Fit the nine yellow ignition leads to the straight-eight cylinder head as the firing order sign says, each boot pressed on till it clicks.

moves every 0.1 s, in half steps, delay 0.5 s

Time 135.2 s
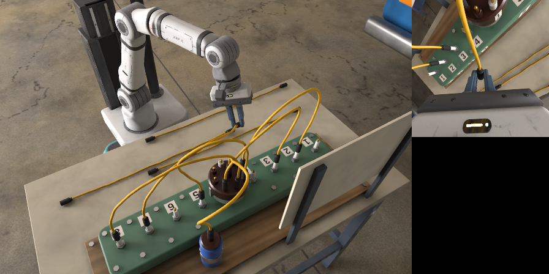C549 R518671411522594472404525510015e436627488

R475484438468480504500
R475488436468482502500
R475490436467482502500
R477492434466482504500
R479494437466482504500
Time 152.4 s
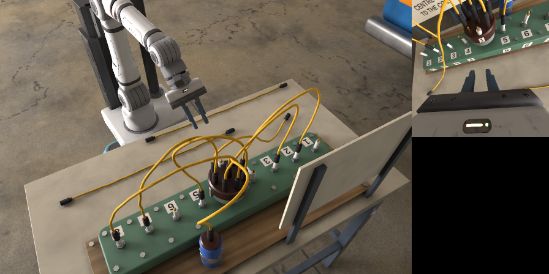C549 R496671414539581456409525467025e413623509

R578524549532518502500
R578524549531518502500
R578526549531520502500
R578526549532520502500
R578524549532520502500
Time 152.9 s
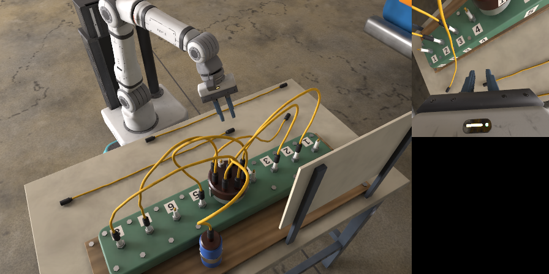C549 R517678428530592475405529493025e427624498

R578524549532520502500
R576526548532520502500
R577528546532520502500
R576530548531520502500
R575534548530518504500
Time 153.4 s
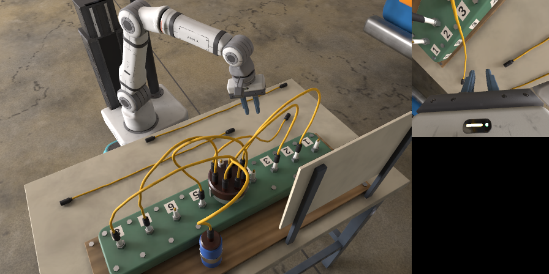C549 R538684441525597498405524518025e446629489

R569538544530518504500
R557544535529518501500
R543548527525516500500
R527548517516512500500
R514544510510506501500
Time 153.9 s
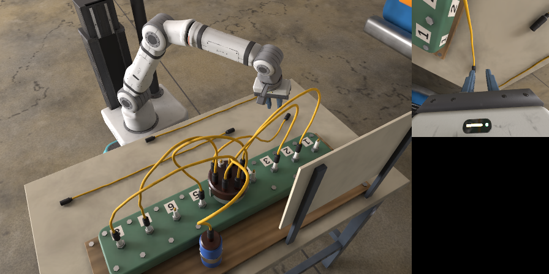C549 R558692454523595522410513541025e464639482

R505526505
hold
R500498500500500500500
hold
hold
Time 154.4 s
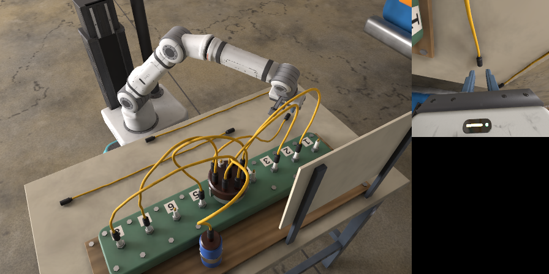C549 R570704461525589538416501555025e472645479

R498512500
R498526500
R498536500
R498534500
R500522500
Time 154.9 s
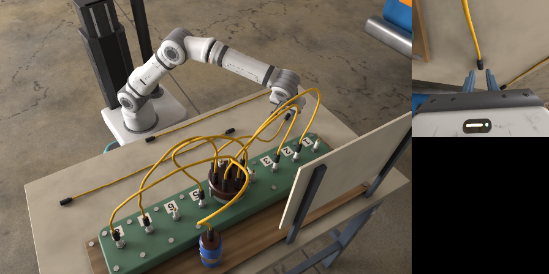C549 R571706461525589539416500555025e473646479

R500508500
hold
hold
R500502502500500502475
hold
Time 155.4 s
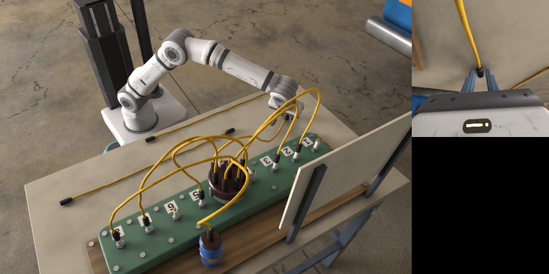C549 R570713461526589539417500555025e473646478

hold
hold
hold
hold
hold
hold
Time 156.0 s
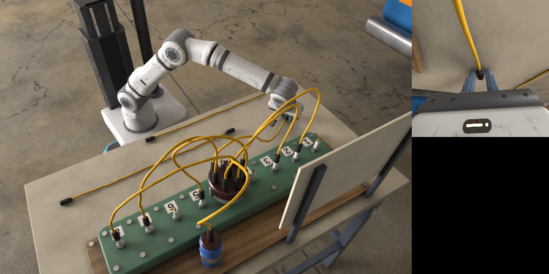C549 R570713461525589539417499555016e473646478

R501478496494500500500
R498452491489498503500
R487436476480494505500
R479440460471492509500
R472448448466490510500
R468458440464488512500
R463466433464488512500
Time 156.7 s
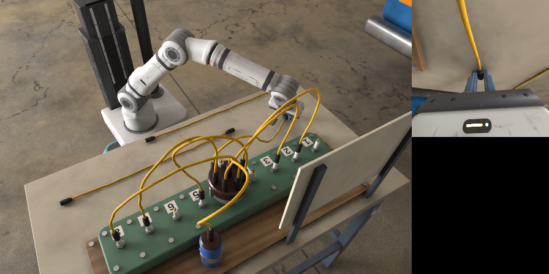C549 R570709461524590535416501554014e473646479

R464470431464490512500
R462472430464490512500
R462472429464490512500
R462474430464490512500
R462476430465490510500
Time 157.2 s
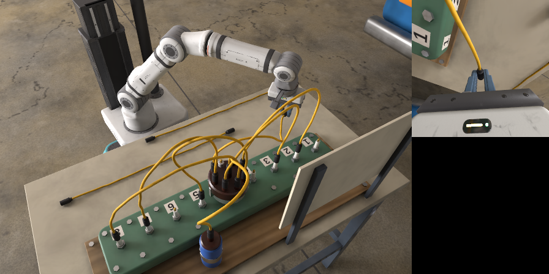C549 R563696447513599509411508545014e471644480

R464474431465490510500
R462474430464490512500
R464476431464490512500
R464474431464488512500
R461474432464488512500
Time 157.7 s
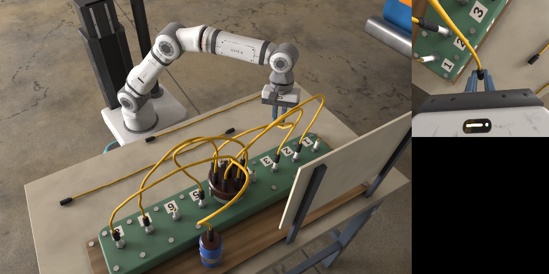C549 R553689428504597478406511533014e467641481

R462476430464490512500
R464476431465490510500
R466476431465490510500
R463478433466490512500
R463480433466490510500
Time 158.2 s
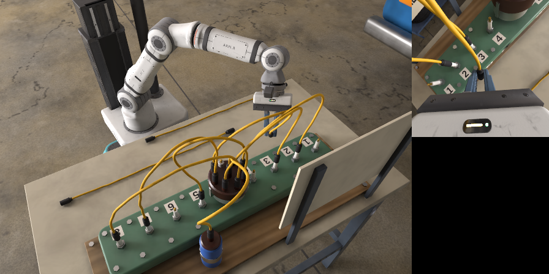C549 R543683409498585448402510520014e461637483

R469486436469492509500
R473492444473492508500
R485510455480494505500
R489520468487496503500
R498518483
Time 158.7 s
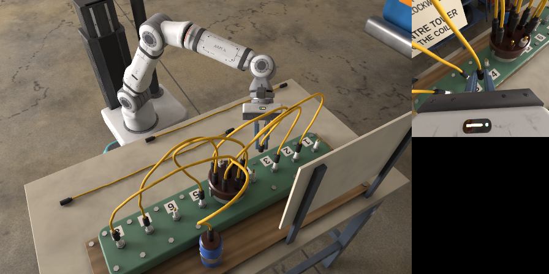C549 R533677391497564423400505508014e455634483

hold
R500500500
hold
hold
R500504500500500502500
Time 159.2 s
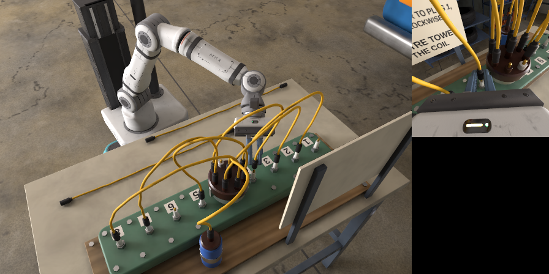C549 R529679380498551414400501503014e454634481

R500508500
R500514500
R500516500502502500500
R500520498
R500522498504500499500
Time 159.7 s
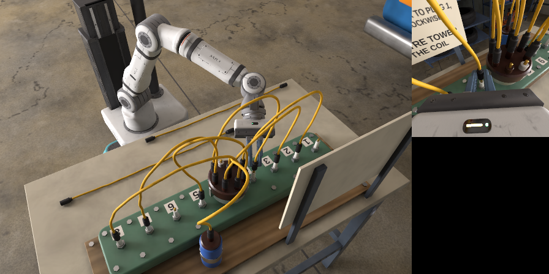C549 R529679380498551414400501503014e454634481

R499530498
R499540496508500502500
R500546494
R500542494508500502500
hold
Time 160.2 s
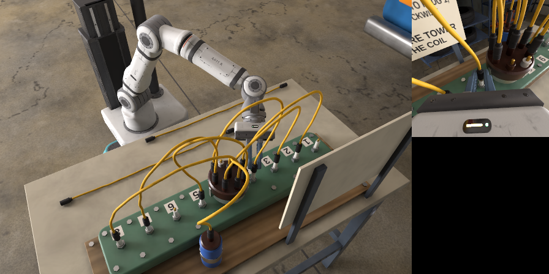C549 R529682380498551414400501503014e455635480

R500540494
R500540494510502502500
hold
hold
R500530494508502502500
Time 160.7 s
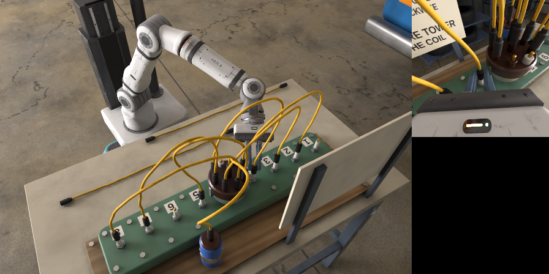C549 R529684380498551414400502503014e455635480

R499518496505502503500
R499506496501500502500
R499496498500500502500
R499494498
hold
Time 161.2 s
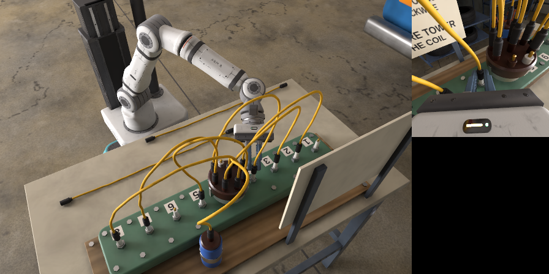C549 R529684380498551414400502503014e455635480

hold
hold
R500496500498500500510
R500498500500500500500
R499498504
R500496508
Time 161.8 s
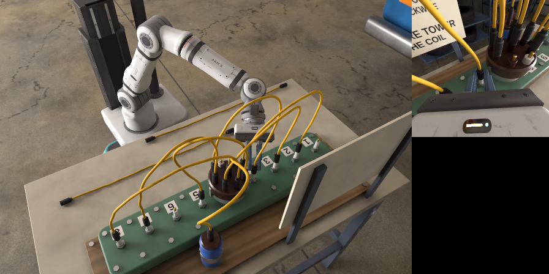C549 R529684380497551414400500503014e455635480

R499486527502500500500
R497476543505496503500
R484474547512490509500
R466480543521484516500
R448488532527480517500
R436496523529478518500
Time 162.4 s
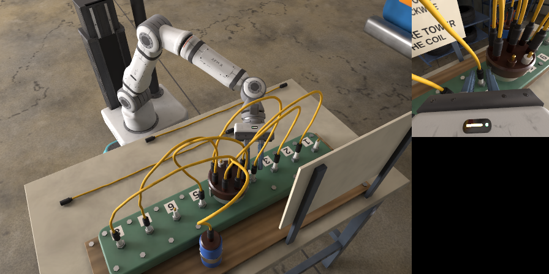C549 R529683381497551414400500503024e454634482

R431502513526476519500
R431504511526476519500
R430504509526476519500
R428506507524476519500
R424508506524474519500
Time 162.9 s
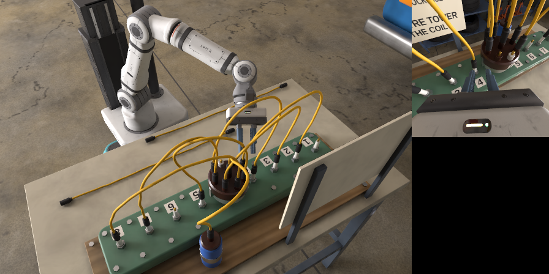C549 R521679392501564424401490489024e442628488

R422508505522474518500
R420508505522474518500
R420508507520472518500
R416508506518470517500
R414508505518470517500
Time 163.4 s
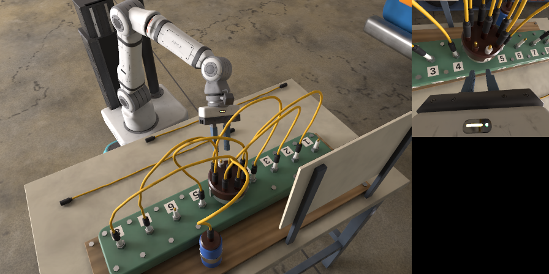C549 R502680395505581441409479464024e430625492

R410510504518468519500
R409510502516468518500
R407510499513468516500
R404512494513466516500
R402512489510466517500
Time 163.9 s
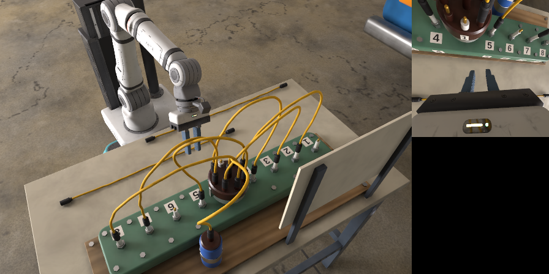C549 R481682396505591459426476438024e423624496

R401512485508466517500
R401512483508464517500
R400512479508464518500
R402512473505466520500
R405512470503466519500
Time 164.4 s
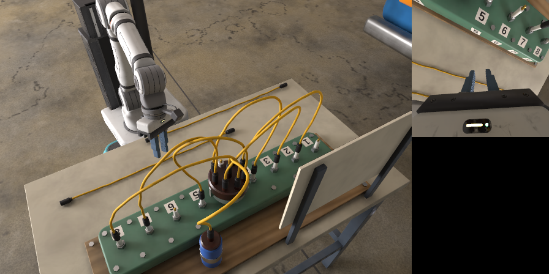C549 R456685396502596472452477415024e419623498

R406512464503466519500
R407512462505466522500
R410514463504468524500
R414514464504470524500
R416514466504470526500
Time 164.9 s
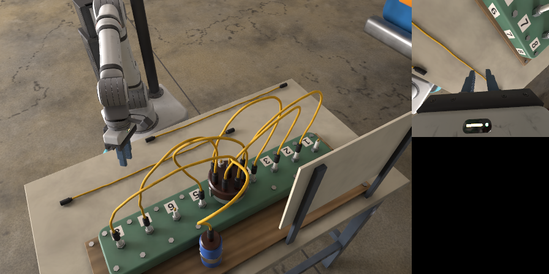C549 R430688390495597478485477404024e417624494

R418518467506470526500
R422522468505472528500
R427528469505474528500
R444534477506478526500
R460540486504480524500
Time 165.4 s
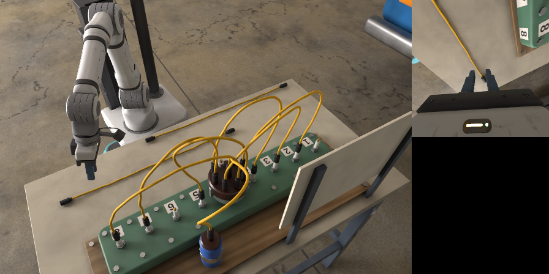C549 R406692381483596479518482403024e415625485

R475544492504486517500
R484542498501492511500
R492526500500496506500
hold
hold
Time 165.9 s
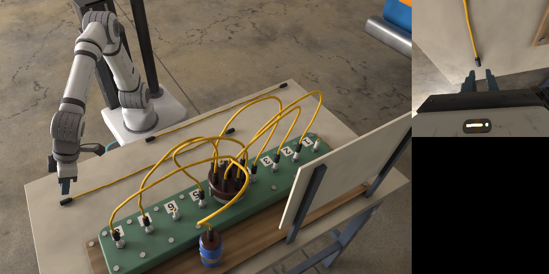C549 R387699373466591478544495410024e413628477

hold
R500512498497502505500
R500526498495504511500
R502536499
R500534498
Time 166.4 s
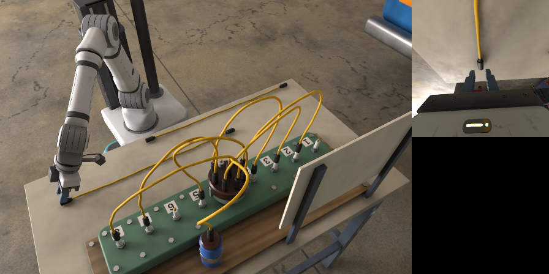C549 R384706373460589477549499413024e413628475

R500522500
hold
hold
R500502500500500500500
hold
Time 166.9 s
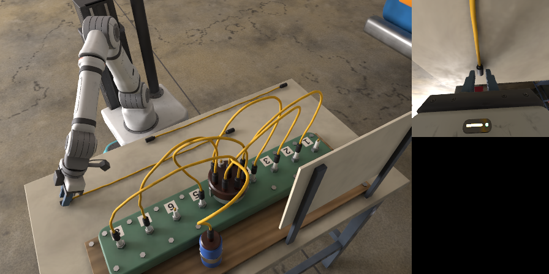C549 R384713372455586476548500412024e414629473

R500502500500500500476
hold
hold
hold
hold
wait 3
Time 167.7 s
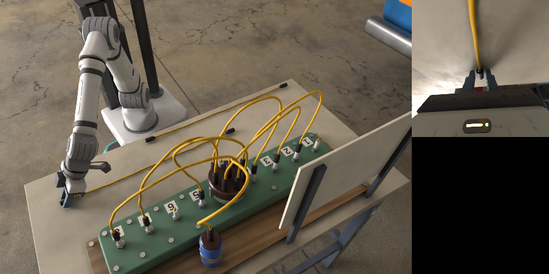C549 R384714372455586475547499412019e414629473

R502480500499504496500
R506456500498506491500
R517442498497510481500
R530446495497516472500
R542456490495518470500
R552464489496520468500
R559470488496520468500
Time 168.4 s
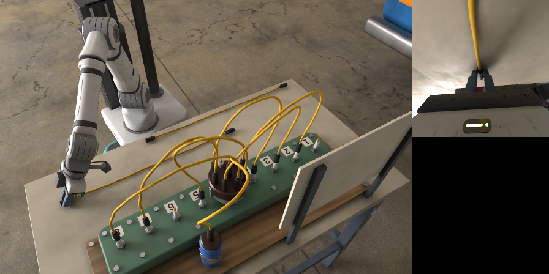C549 R385711372457587476546498411015e414628474

R559474486496518468500
R561476487496518468500
R561478487496518468500
R561478487494520467500
R561480487494520467500
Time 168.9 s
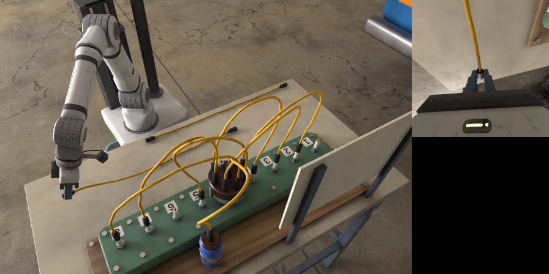C549 R395699370476594477530485406015e413628475

R563480487496518468500
R563482487496518468500
R563482487494518467500
R563480487494520467500
R563480487496520468500
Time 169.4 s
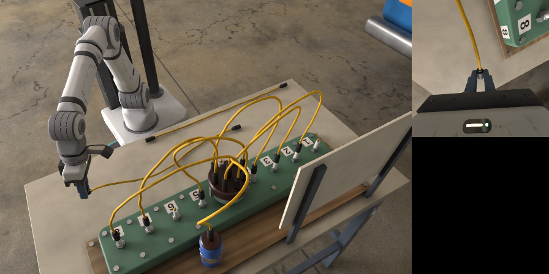C549 R411692367500597475507475403015e414628474

R562480485496518468500
R561480487494518467500
R561480487494518467500
R563480487494518467500
R563482487496518468500
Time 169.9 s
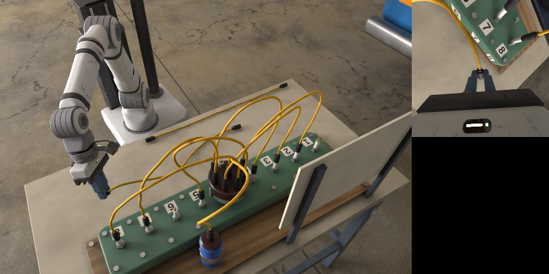C549 R428687363523592469482472406015e415628474

R563480487496520468500
R561480487494520467500
R561482487494518467500
R562482485496518468500
R562484485496518468500
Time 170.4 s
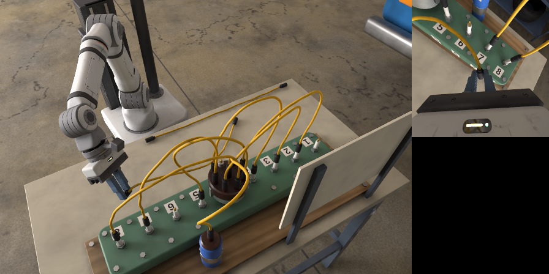C549 R445682359542581459459477412015e416628476

R561486487493518469500
R555490487495516472500
R549496486496514474500
R535510484498510483500
R524520486499506489500
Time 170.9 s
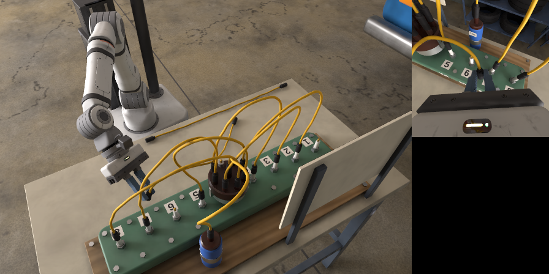C549 R462677355555565447439489422015e419627478

R513518491
R505506497
hold
hold
R500506500
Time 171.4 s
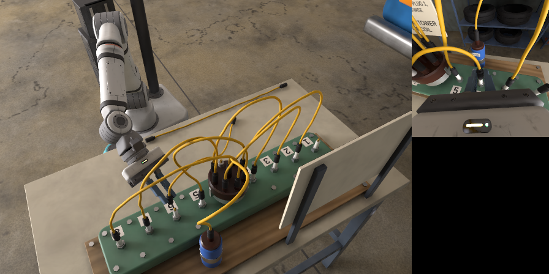C549 R474677351560550438428500431015e421628476

R500512500
R500516498
R500516500
R500520500501500502500
R502524500503500503500
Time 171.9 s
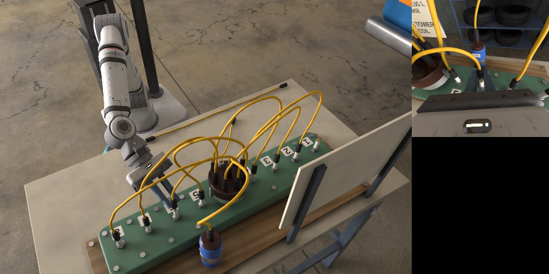C549 R475679351561549437428501431015e421628476

R502532499505500503500
R503542497507500504500
R503540497
R505544495507500506500
hold
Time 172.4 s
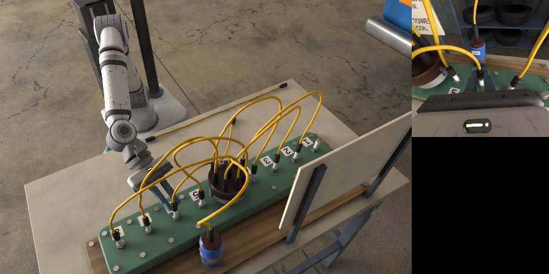C549 R475682350560549437428501431015e422628475

hold
R503526497505500503500
R502514499502500500500
R502504499500500498500
R500496500499500498500
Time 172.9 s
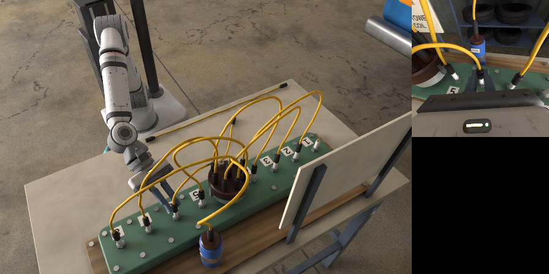C549 R475684351560550437427501431015e422629474

R500494500
hold
hold
R500496500500500500510
R500498500500500500509
